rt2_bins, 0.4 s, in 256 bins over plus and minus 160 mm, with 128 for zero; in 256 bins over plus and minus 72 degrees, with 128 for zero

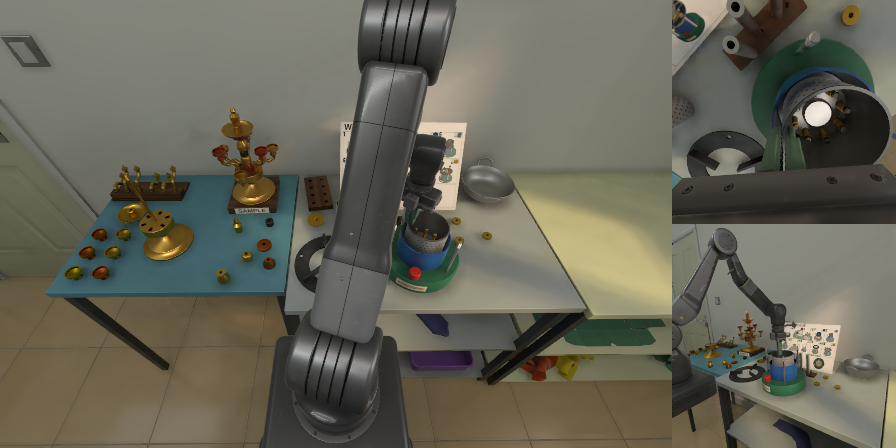R 497 -211 940, 0 0 -100, -59 -81 0, 3. Base. Head 0 48. Camera -89 -1 1575, 67 0 -75, 0 -100 0

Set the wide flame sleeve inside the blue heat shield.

0 128 128 119 128 128 128 254 128 128 128 128 128
